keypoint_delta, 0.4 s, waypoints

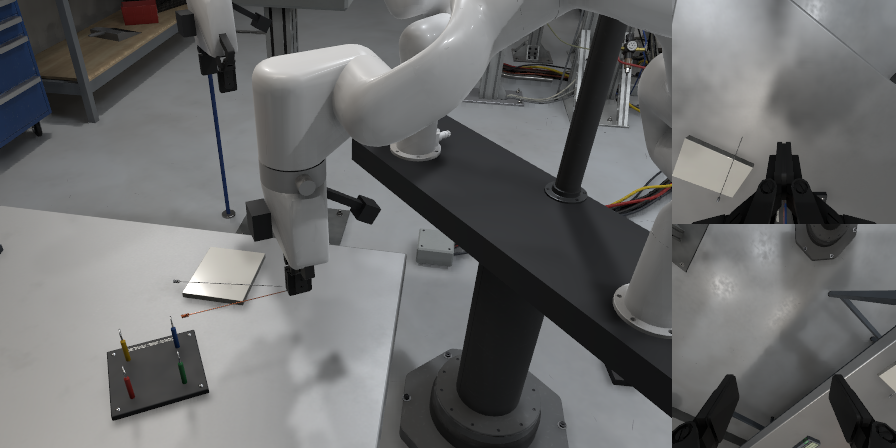R -214 374 993, 0 100 0, 50 0 -87, 89. L -49 478 559, 0 100 0, 35 0 -93, 0. Camera 553, 0 58 82, 100 0 0

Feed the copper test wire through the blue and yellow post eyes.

R500500500 L498500497501500501501500501
